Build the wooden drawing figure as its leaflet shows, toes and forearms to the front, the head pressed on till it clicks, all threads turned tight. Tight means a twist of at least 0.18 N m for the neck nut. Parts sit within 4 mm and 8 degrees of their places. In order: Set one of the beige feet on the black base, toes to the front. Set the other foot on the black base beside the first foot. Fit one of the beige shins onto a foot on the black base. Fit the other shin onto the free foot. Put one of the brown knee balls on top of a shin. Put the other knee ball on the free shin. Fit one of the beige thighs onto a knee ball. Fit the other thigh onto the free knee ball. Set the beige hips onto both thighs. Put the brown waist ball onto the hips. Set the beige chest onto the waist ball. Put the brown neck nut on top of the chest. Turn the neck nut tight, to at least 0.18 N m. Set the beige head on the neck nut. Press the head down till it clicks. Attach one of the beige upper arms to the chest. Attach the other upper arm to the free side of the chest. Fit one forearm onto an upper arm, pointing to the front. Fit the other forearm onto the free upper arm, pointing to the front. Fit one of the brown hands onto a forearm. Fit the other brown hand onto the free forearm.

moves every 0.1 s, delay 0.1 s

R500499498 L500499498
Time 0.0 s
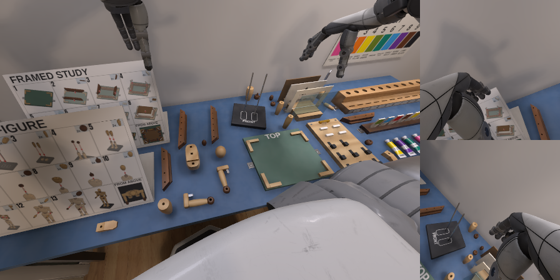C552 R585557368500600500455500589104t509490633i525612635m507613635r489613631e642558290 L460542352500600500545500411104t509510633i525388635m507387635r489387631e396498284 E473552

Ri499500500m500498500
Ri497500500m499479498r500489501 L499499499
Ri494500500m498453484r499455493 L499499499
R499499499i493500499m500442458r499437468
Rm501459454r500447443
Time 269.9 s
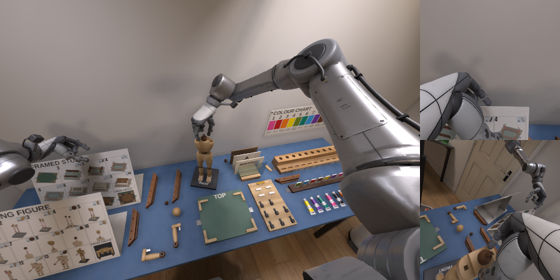C542 R493616384501600499417501445023t514523634i517576636m507547580r489543571e566530344 L374615357551582527549498413035t513484634i517414636m507453580r489457571e347568232 E487542

Rt502511500i500494500
Rt502509500i500495500
Rt500500499
Rt501510496i502484495m500500499r500500498
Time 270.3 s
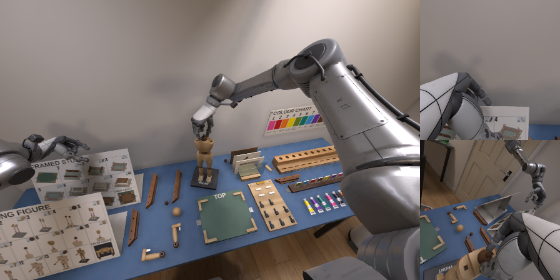C542 R493615384501600499417501445011t515531635i517571636m507547580r489543571e566530344 L374615357551582527549498413035t513484634i517414636m507453580r489457571e347568232 E487542

Rt502522492i504473490m500500496r500500497
Rt503530489i505469487r500500497
Rt503529489m500500497r500500497
R502500498500504500500t502526491i504475490m500500497r500500497
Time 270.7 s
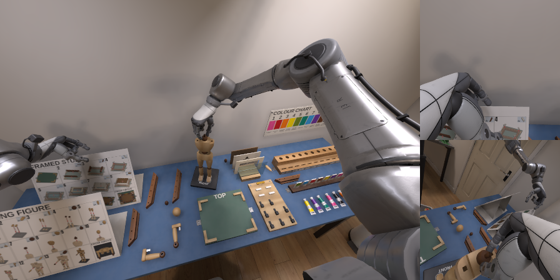C542 R493615384501600500417501445008t516532634i518566635m507547576r489543568e566530344 L374615357551581527549498413035t513484634i517414636m507453580r489457571e347568232 E487542

R502500498500510500500t502528490i503473488m500500497r500500497
R503501499500512500500t502528490i505473488m500500497r500500497
R503501499500510500500t502528489i505472488m500500497r500501497
R503502499500512500500t502527490m500500497r500501497
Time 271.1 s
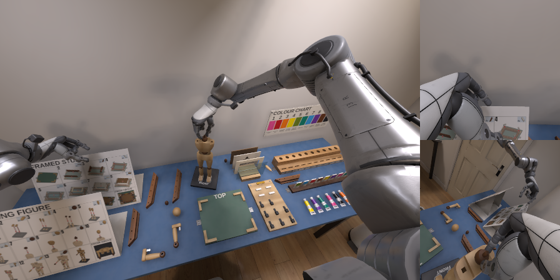C542 R493615385501600499410500455005t516535633i519565635m507547573r489544564e568528344 L374615357551581527549498413035t513484634i517414636m507453580r489457571e347568232 E487542

R502502499500517500500t502525490i503473488m500500497
R502502499501520500500t502523492i503476490m500501497r500501498
R503502498501519500500t502521493i502479491
R503502498500516500500t502519494i501480492r500501499
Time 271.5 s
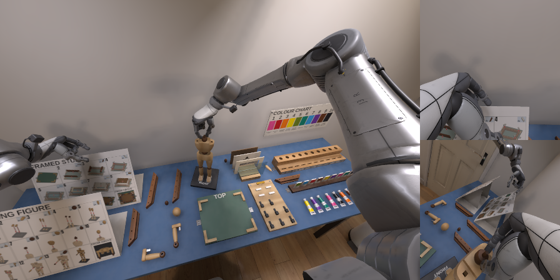C542 R493615385501600500403501477005t516535633i520564635m507548569r489545561e573525342 L374615357551581527549498413035t513484634i517414636m507453580r489457571e347569232 E487542

R503502498500514500500t501517494i501482493r500502499
R502502498500510500500t501516495i502484494
Rt501515495
R502502499t501516495
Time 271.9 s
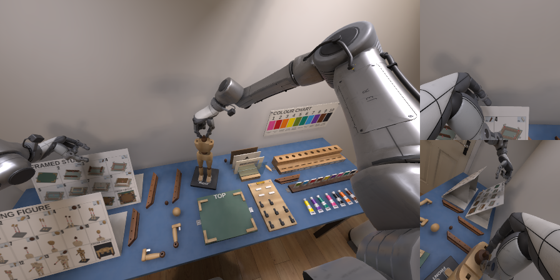C542 R493615385501600499400501494006t516534634i517564635m507548568r489547560e576522341 L374615357551581527549498413035t513484634i517414636m507453580r489457571e347568233 E487542

Rt502517495i503483494
Rt502519494i503481493
R502502498500506500500t502520494
R502502498500515500500t502519494
R502502498500522500500t502519494
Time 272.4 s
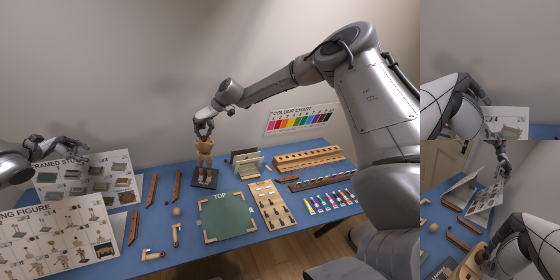C542 R493615385501600499400501499006t516534634i518564635m507548568r489547560e577521340 L374615357551581527549498413035t513484634i517414636m507453580r489457571e347568232 E487542

R502502498500525500500t502518494i503483493
R502502498500525500500t501517494i502484494
R501502498500525500500t502517494
R501502499500525500500t502519494
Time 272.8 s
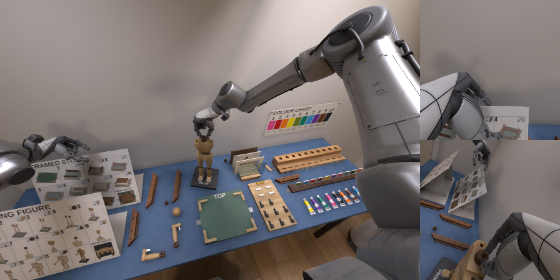C542 R493615385501600499404501528006t516534634i518563635m507548568r489547560e577516339 L374615357551582527549498413035t513484634i517414636m507453580r489457571e347568233 E487542

R501502498500525500500t502520493i503483494
R501502498501519500500t502521492i503482493
R501502498501510500500t502521492
Rt502521493
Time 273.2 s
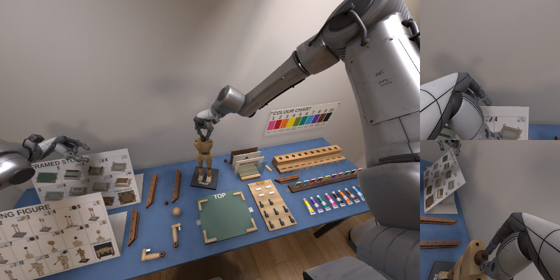C542 R493615385500600499418500557005t516534634i517563635m507548568r489547560e572508337 L374615358551582527549498413035t513484634i517414636m507453580r489457571e347569233 E487542

Rt502522493
Rt502522493
R500502498500507500500t502521493
R500503498500517500500t502519494i503483494
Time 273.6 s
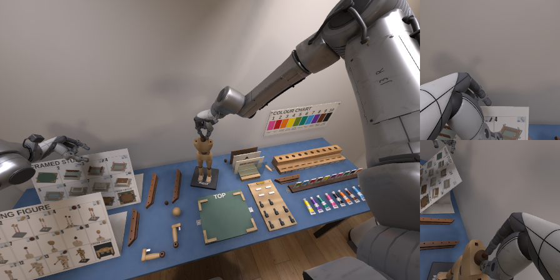C542 R493615385500600500420500560005t516534634i517563634m507548568r489547560e571507337 L374615358551582527549498413035t513484634i517414636m507453580r489457571e347569233 E487542

R499502498500525500500t502519494i503484494
R500502498500527500500t502518494i503485495e471487497
R500503498500528499500t502518494i502487495e473491497
R501504498500528499500t501513496i500491497
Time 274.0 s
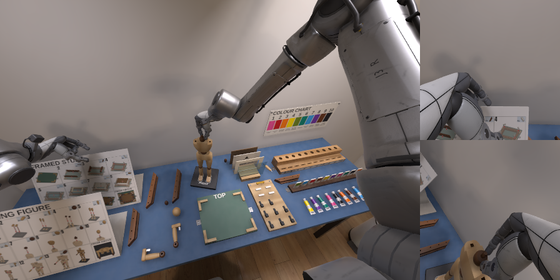C542 R493614385499600499443500582002t516536633i518560634m507548568r489547560e563501335 L374615358551582527549498413035t513484634i517414636m507453580r489457571e347569233 E487542

R501504498500521499500t500505499i499500500m500500501r500499501e479498500
Rt500503500i500502501m500500503r500498503
R500503498500503500500m500499504r500498504
R500503498500501500500t500504499i500501500m500499504r500499504
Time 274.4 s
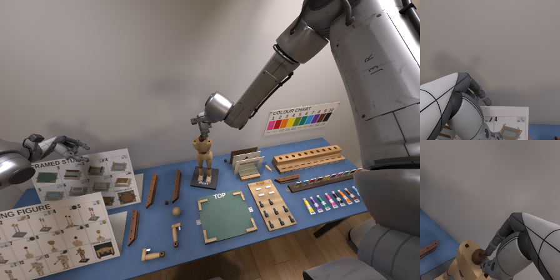C542 R493615385500600499464501593002t516536633i518560634m507548570r489545562e557499334 L374615358551582527549498413035t513484634i517414636m507453580r489457571e347569233 E487542

Rt500503499m500500503
R499503499t500502500m500500502
Rt500501500m500500501
R499503499500498500500t500500501m500500499r500500499
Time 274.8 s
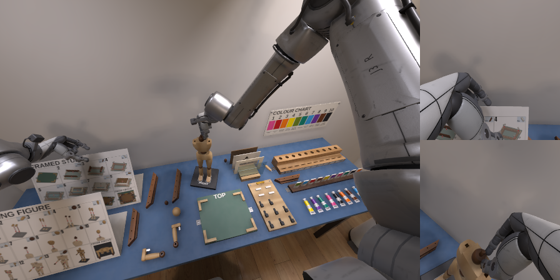C542 R493615385500600499465501594002t516536633i518561634m507547574r489545565e557499334 L374615358551582527549498413035t513484634i517414636m507453580r489457571e347569233 E487542

R499502499500490500500t500499500i500501500m500500498
R499501498500480500500
R500501498500470500500i500502500
R501500499500463501500t500499500i500502501
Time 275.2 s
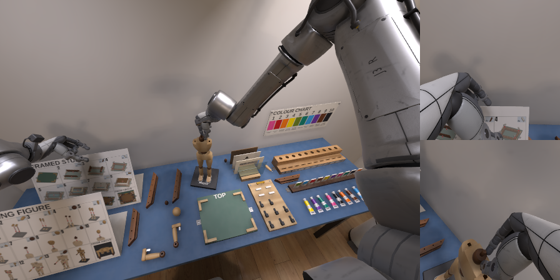C542 R493615385501600499448501585005t516534633i518563634m507547572r489545564e561500335 L374615358551581527549498413035t513484634i517414636m507453580r489457571e347569233 E487542

R502500498500459501500t499496500i499507501m500500501r500500501
R502500498500458501500t498490500i499513500m500500502r500499504
R502501498500461501500t498489501i499517500m500501504r500499505
R502501499500465501500t498491500i499510500m500501504r500499505
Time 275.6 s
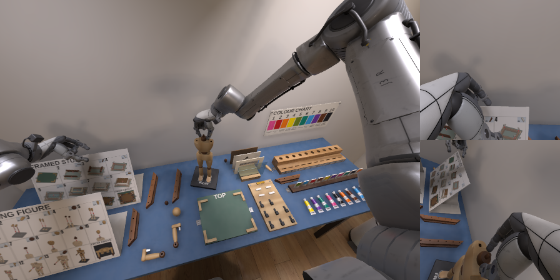C542 R493615384501600500408501538020t514525634i516576635m507547574r489544568e574511337 L374614357551582527549498413035t513484634i517414636m507453580r489457571e347568232 E487542

R502501499499475500500t500497500i500503500m500500506
R501500500499488500500
Rr500500501
R501499499500500501500
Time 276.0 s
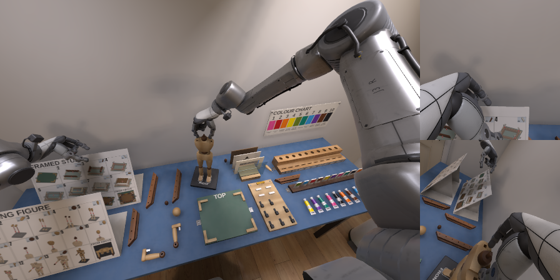C542 R493616384501600499401501516025t514522634i516580635m507547579r489544571e574515339 L374615357551582527549498413035t513484634i517414636m507453580r489457571e347568232 E487542

hold
R502499499t500499500i500501500
Rt501503500i500498500
Rt501506501i500494501
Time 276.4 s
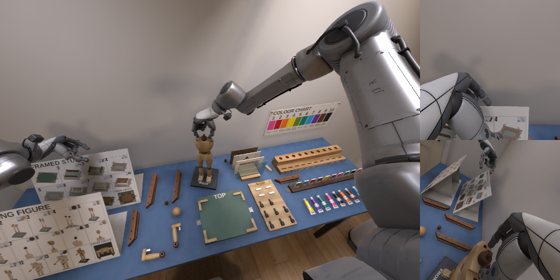C542 R493615384500600499401500516025t514522634i516580635m507547580r489544571e575515339 L374615357551582527549498413035t513484634i517414636m507453580r489457571e347568232 E487542

Rt502509501i500491501
Rt502510500i500489500
Rt500502499i500497499
Rt500508497i501492497m500500499r500500499
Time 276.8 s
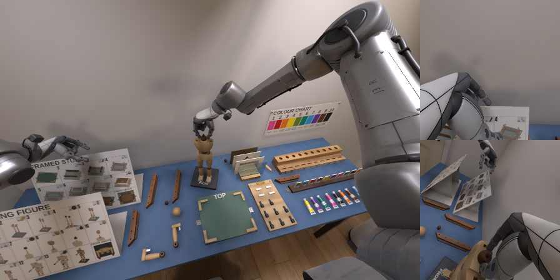C542 R493615384500600499401501516012t515531634i516570636m507547580r489544571e575515339 L374615357551582527549498413035t513484634i517414636m507453580r489457571e347568232 E487542

Rt502519494i503482494m500500496r500500497
Rt503529489i505473489
R501499499500504500500t502527490m500500497r500500497
R501500499500510500500t503527490i502474489m500500497r500500497
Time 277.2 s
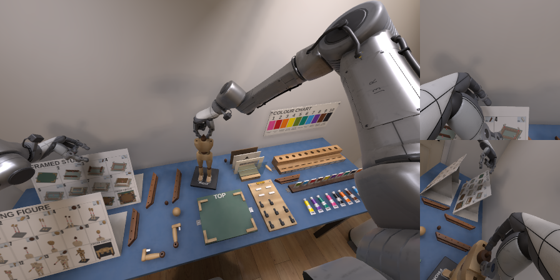C542 R493615385500600499401500517007t516534633i523567635m507547576r489544568e575515339 L374615357551582527549498413035t513484634i517414636m507453580r489457571e347568232 E487542

R501500498500512500500t503527490m500500497r500500497
R502500498500510500500t503527490i492476489m500500497r500500497
R501501498500511500500t505527489i488478489m500500497r500501497
R501501499500517500500
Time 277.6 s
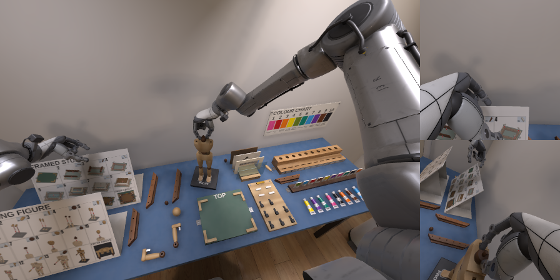C542 R493615385500600499406500534005t516535633i527565634m507548572r489544564e574512338 L374615357551582527549498413035t513484634i517414636m507453580r489457571e347568233 E487542

R501501498500520500500t506527489i494475488m500500497r500501497
R501502498500519500500t507528489i503478491m500500497
R501502498500516500500t507528489m500501497r500501498
R501502499500514500500t507528489i501477490
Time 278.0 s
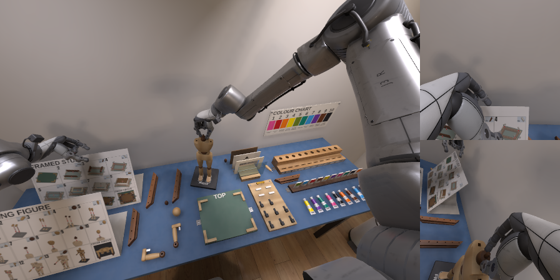C542 R493615385500600499418500557006t516534633i519565634m507548568r489545561e573508337 L374615358551582527549498413035t513484634i517414636m507453580r489457571e347568233 E487542

R501502499500510500500t507528489r499502499
Rt507528488
Rt508528489
Rt508528489i498476490
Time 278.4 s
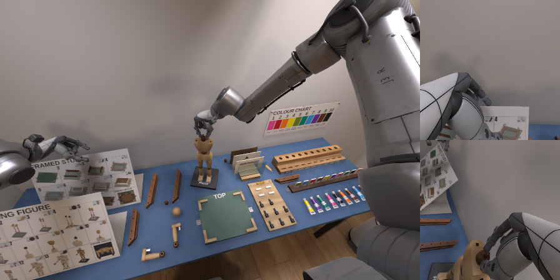C542 R493615385500600499423500564006t516534633i523565634m507549568r488547560e571507336 L374615358551582527549498413035t513484634i517414636m507453580r489457571e347569233 E487542

Rt508527489
R501502499500506499500t509528489
R501502499500515499500t509528489i502477490
R500502498500522500500t509528488i502478490
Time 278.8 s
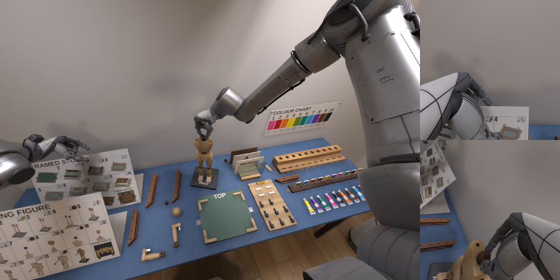C542 R493615385500600499429501570007t516534633i519565634m507549568r488547560e569505336 L374615358551582527549498413035t513484634i517414636m507453580r489457571e347568233 E487542

R500502498500525500500t509528489i502477490e485497501
R500502498500526500500t509528488e488502502
R501503498500526500500t510528488i503479491e491507504
R501503499501525499500t509528488i499477489e493511506
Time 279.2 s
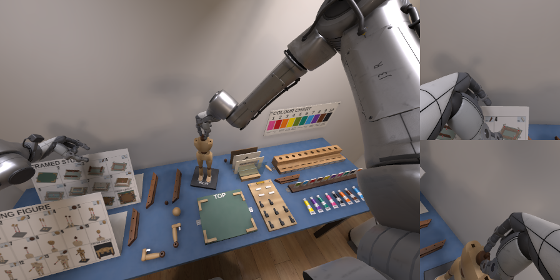C542 R493614385499600499453500588006t516535633i523565634m507549568r488547560e566504336 L374614358551582527549498413035t513484634i517414636m507453580r489457571e347568233 E487542

R500503499500525499500t510527489i499476489e494515508
R501503498500519499500t510527489i502477490
R500504498500510500500t510524491i503484494
Rt509520493i502487496m500500501r500499501
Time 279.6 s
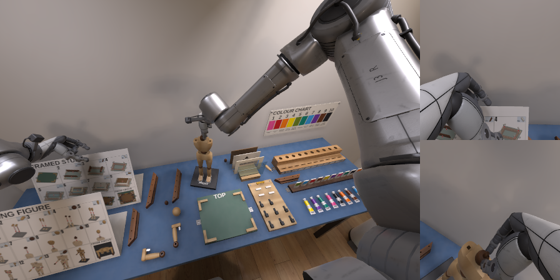C542 R493614385499600500481500598004t516535633i517563633m507548567r488547560e565507338 L374614358551582527549498413035t513484634i517414636m507453580r489457571e347568233 E487542

Rt509517494i501491497m500500502
Rt509516494r501499502
R500504499500508500500t509516495i501490497m500500502e498511505
R500504499500520500500t509516495e498521509
R500504499499520500500t509516495e497524510
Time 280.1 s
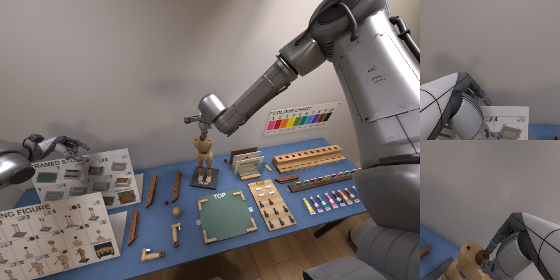C542 R493614385499600500488500599004t516536632i517565634m507548570r489546562e565510339 L374614358551582527549498413035t513484634i517414636m507453580r489457571e347569233 E487542

R500504499499511500500t508512496i501491497r500500501e496515506
R499504499t505505499i501495499m500499502r500499501e496507503
R499504499500501500500t502499501i500499500m500499503r500499502e496505502
Rt502499501m500499504r500499503
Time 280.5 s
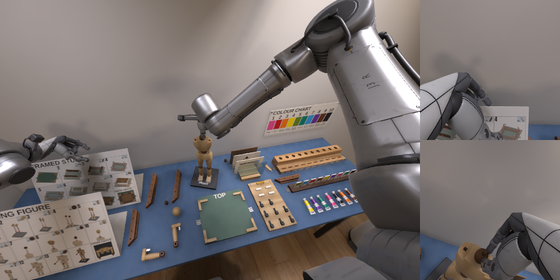C542 R493614385499600500503500600003t517537632i517566634m507547571r489545563e565513340 L374614358551582527549498413035t513484634i517414636m507453580r489457571e347569233 E487542

Rt502500501i500499500
R499503498500499500500t501501500i500499500m499500500r500500501
R499503498500498500500i500499500m500500498r500500498
R500502499500490500500t500501499i500500499
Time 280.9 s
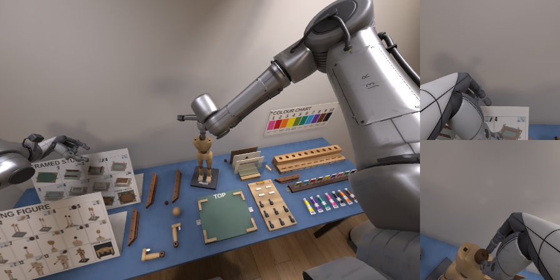C542 R493614385499600500503500600006t516534633i517566634m507547574r489545566e565513340 L374614358551582527549498413035t513484634i517414636m507453580r489457571e347568233 E487542

R500502499499480500500i500501500
R500501499499470500500t500500499i500501500
R501499499500463500500i500501500e525503497
R502499499500459501500t499495500i500505500m500500501r500500501
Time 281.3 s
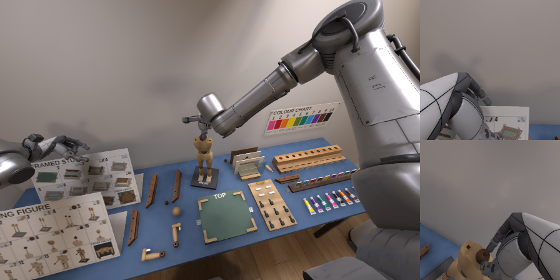C542 R493615385500600499472501596009t516533633i517569635m507547572r490545563e574514339 L374614358551581527549498413035t513484634i517414636m507453580r489457571e347568233 E487542

R502500499500458501500t498490501i500510501m500500502r500499504e515498496
R501501499500460501500t498488501i500510501m500499504r500499506
R501500499500464501500t499492501i500505500m499500506r500499505
R501500499500474501500t500498501i500501500m499501505r500500503
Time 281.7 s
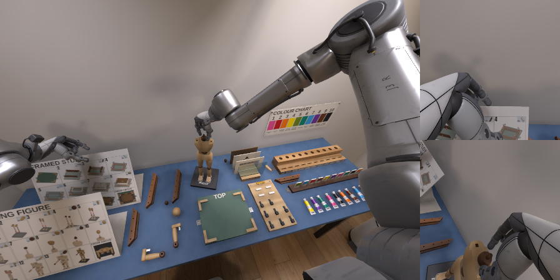C542 R493615384501600499425501567024t514523633i517579635m507546575r490543568e577512337 L374615357551582527549498413035t513484634i517414636m507453580r489457571e347568232 E487542

R501499499500487501500m499501504r500500502
hold
Rm500500501
hold
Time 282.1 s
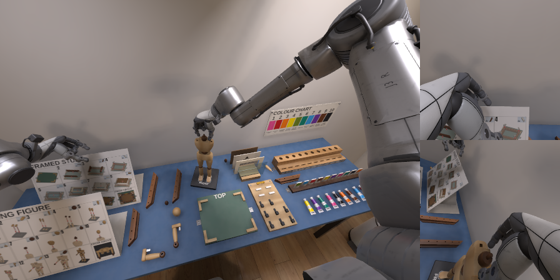C542 R493615384500600499415501553025t514522634i517579635m506547580r490543571e576510337 L374615357551581527549498413035t513484634i517414636m507453580r489457571e347568232 E487542

hold
Rt501503500i500499500
Rt501506500i500495500
Rt502509500i500492500
Rt502510500i500489500
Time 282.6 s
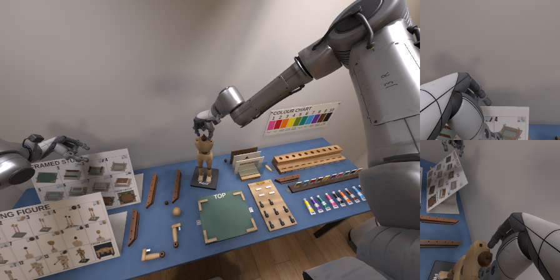C542 R493615384500600499415500553021t514525634i517578635m507547580r490543571e576511337 L374615357551582527549498413035t513484634i517414636m507453580r489457571e347568232 E487542

Rt500501500i500490500
Rt500505498i500495498m500500499r500500499
Rt501518494i502486495m500500497r500500497
Rt503531488i504478490m500500496
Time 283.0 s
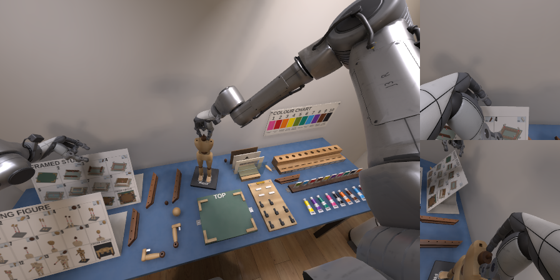C542 R493615384500600499415500553013t515529634i517569636m507547580r490543571e576511337 L374615357551582527549498413035t513484634i517414636m507453580r489457571e347568232 E487542

R501500499500501500500t503529489i504477490r500500497
R501501499500507500500t503528489i504476490m500500497r500500497
R501501499500512500500t502526490m500500497r500500497
R501501499500512500500t502526490m500500497r500500497
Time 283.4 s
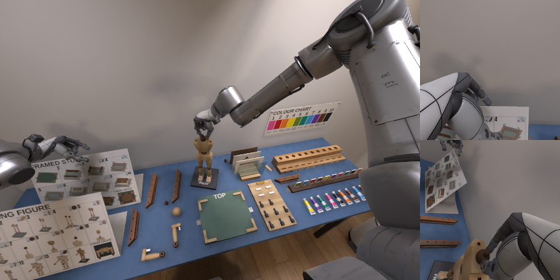C542 R493615385500600500417500556005t516535633i517565633m507547576r490544567e576511337 L374615357551582527549498413035t513484634i517414636m507453580r489457571e347568233 E487542

R501502498500511500500t502527490i504480492m500500497r500501497
R501503498500514500500t502527489m500500497r500501497
R501503498500519500500t502527489m500500497
R500503498500520500500t502527489m500500497r500501498e496508504
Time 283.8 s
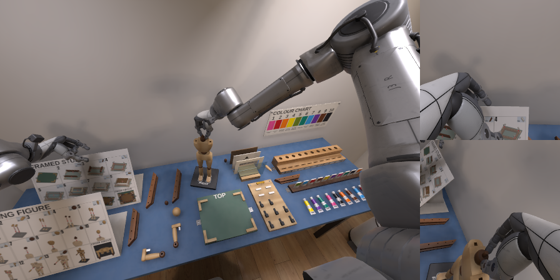C542 R493615385500600500430500572004t516535633i520563633m507547571r490544562e579514338 L374615358551582527549498413035t513484634i517414636m507453580r489457571e347569233 E487542

R500503498500518500500t503527489m500501498
R499503497500515500500t501519493i501485494m500501498r499501499
R498503497499512500500t501517494i501485494r499501499
R497503497500507500500t501517493i501485493
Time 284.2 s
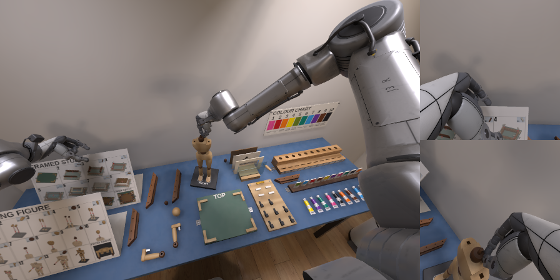C542 R494615385500600500448500585000t518545630i520557631m507548568r489545561e577515338 L374615358551582527549498413035t513484634i517414636m507453580r489457571e346569233 E487542

Rt501517493
Rt498490504i497510504m500499512r501497511
Rt499496502i498505502
Rt500506499i500496499m500500506r500499506
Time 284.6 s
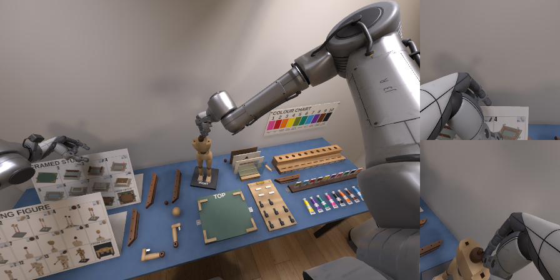C542 R493614386500600500453500588000t518545631i519557632m507547570r489545563e577515338 L374614358551582527549498413035t513484634i517414636m507453580r489457571e346569233 E487542

R498504496499502500500t499492502i499504501m500500502r500500503
R498504496499510500500t498490503i499506502m500500502
R497504496500519500500t498488503e484503505
R498504496500524500500t498488503e480502505
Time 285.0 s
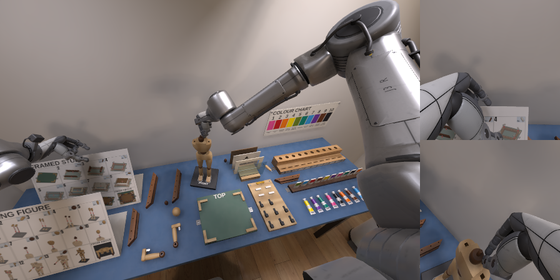C542 R493614386500600499461500592000t517542633i517564635m507547580r489543571e575515339 L374614358551582527549498413035t513484634i517414636m507453580r489457571e346568233 E487542

R497504495500525500500t498488503e477502505
R497504495500525500500t498490502e475503505
R497502497500523500500t499496501
R499500498500515500500t500502500
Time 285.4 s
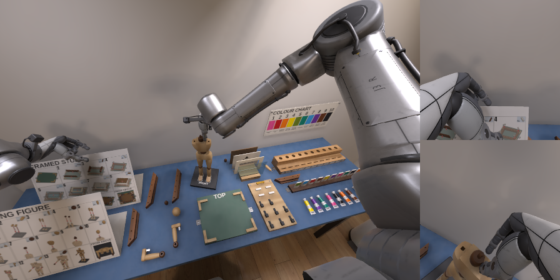C542 R493615385499600499494501600013t515527636i517565635m507547580r489543572e567515340 L374614357551582527549498413035t513484634i517414636m507453580r489457571e347568232 E487542

Rt501505499
Rt502508499
Rt502509498
Rt502509498
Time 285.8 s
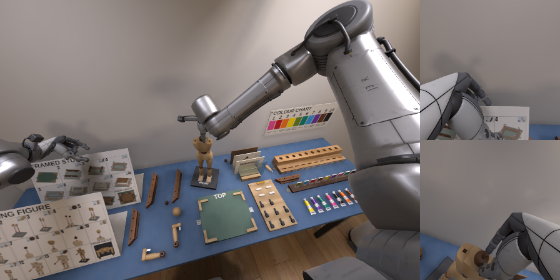C542 R493615385499600499503501600011t515529636i517565635m507547580r489543572e566515340 L374614357551582527549498413035t513484634i517414636m507453580r489457571e347568233 E487542

Rt502509498
Rt502509499
R500499499500503500500t502509499
R500499499500513500500t502509498i500498500
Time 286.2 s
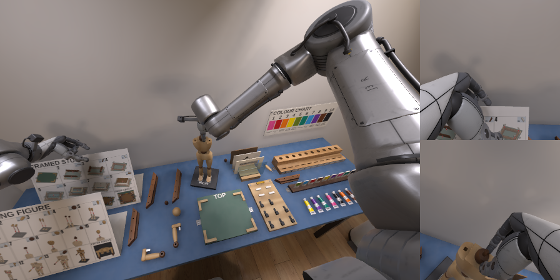C542 R493615384499600499503501600009t515532635i517567636m507547580r489543572e566515340 L374614357551582527549498413035t513484634i517414636m507453580r489457571e347568233 E487542

R500499500500523500500t502509498i500497500
R499499500500529500500t502509498e469500502
R499499500501527500500
R498499500501517499500t502509497i500498499
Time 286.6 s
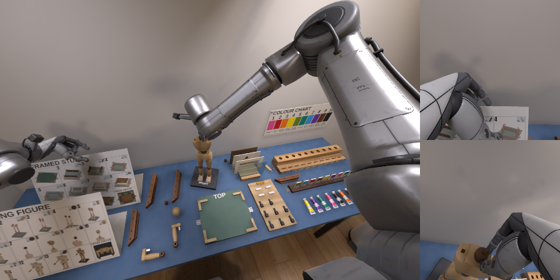C542 R493615385499600499534501594005t516535635i517565636m507547580r489543572e557514341 L374614358551582527549498413035t513484634i517414636m507453580r489457571e346568233 E487542

R499499500
hold
Rt501506498
R501499499
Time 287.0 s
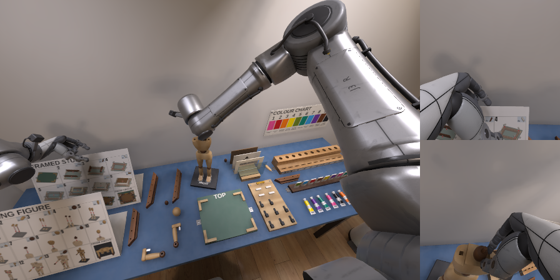C542 R494615384500600500543500590003t516537634i517565636m507547580r489543572e555515341 L374614358551582527549498413035t513484634i517414636m507453580r489457571e347568233 E487542

hold
Rt501505499
hold
Rt501504499
Rt500501499i500500499
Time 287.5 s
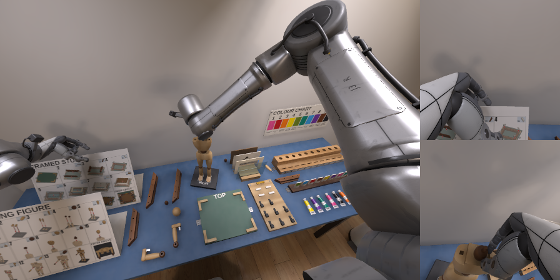C542 R494616384500600500543500590003t516538634i517566636m507547580r489543572e555515341 L374614358551582527549498413035t513484634i517414636m507453580r489457571e347568233 E487542

Rt499496499i499504499
Rt499492499i500508499
Rt498488499i500511499
Rt498489501i500510500
